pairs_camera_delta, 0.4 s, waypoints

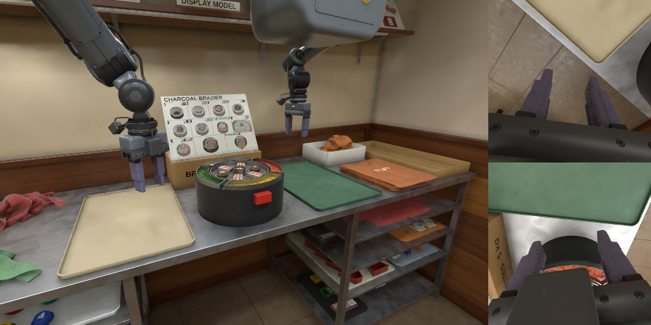R 217 -125 1043, 2 95 30, 66 21 -72, 70. L -231 50 619, 2 95 30, 58 -25 77, 44. Base. Camera 448, -1 -95 -30

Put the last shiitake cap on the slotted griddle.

done
